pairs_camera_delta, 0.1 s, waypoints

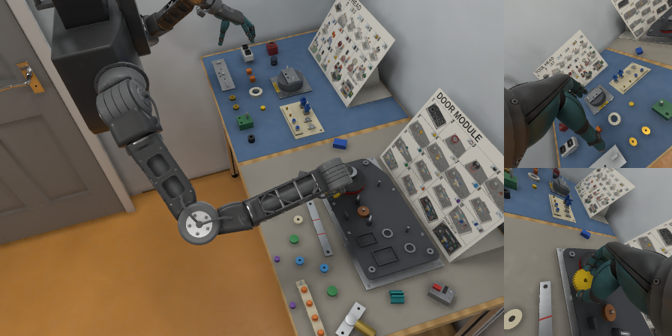R 248 62 1232, 7 63 77, 41 -72 56, 40, tips 15 18 124, 24 73 125, 6 73 125, -10 40 59. L -58 -466 1487, 8 64 77, -99 11 1, 96, tips 15 12 123, 21 -106 124, 4 -106 125, -13 -107 122. Base. Camera 1097, -8 -63 -77

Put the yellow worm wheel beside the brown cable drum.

R: position x=+40 y=+11 z=-32 rotation rx=+0.4 ry=+3.6 rz=+3.5 grip=-14 thumb thumb_x=+1 thumb_y=+10 thumb_z=-2 index index_x=+0 index_y=-6 index_z=-1 middle middle_x=+0 middle_y=-6 middle_z=-2 ring ring_x=+0 ring_y=+1 ring_z=-2 | L: position x=+0 y=+0 z=+0 rotation rx=+0.1 ry=-0.5 rz=-0.5 | base forward=-1 left=+0 turn_left=+0.0
